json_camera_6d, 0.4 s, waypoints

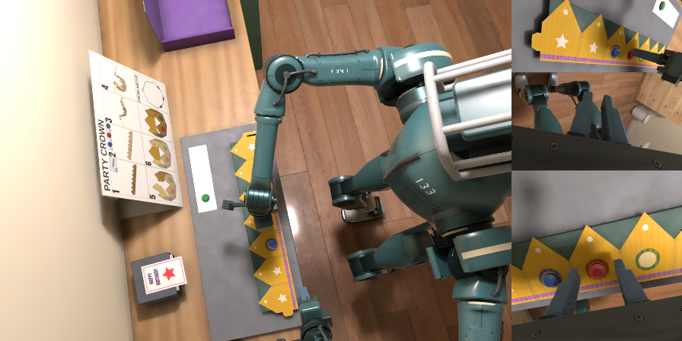R 18 130 1340, 5 30 95, -20 -93 30, 46. L 121 313 1180, -9 -38 92, -18 -90 -39, 14. Base. Camera 1379, -5 -30 -95
{"right": {"position": [0.018, 0.130, 1.340], "rotation": [-0.978, 0.207, -0.019, -0.202, -0.931, 0.304], "gripper": 0.046}, "left": {"position": [0.121, 0.313, 1.180], "rotation": [-0.979, 0.203, -0.016, -0.181, -0.904, -0.387], "gripper": 0.014}, "base": [0.000, 0.000, 0.000]}

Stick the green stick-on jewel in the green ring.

{"right": {"position": [-0.127, 0.073, 1.358], "rotation": [-0.978, 0.209, -0.011, -0.203, -0.933, 0.296], "gripper": 0.046}, "left": {"position": [0.121, 0.313, 1.180], "rotation": [-0.979, 0.203, -0.016, -0.181, -0.904, -0.387], "gripper": 0.014}, "base": [0.000, 0.000, 0.000]}
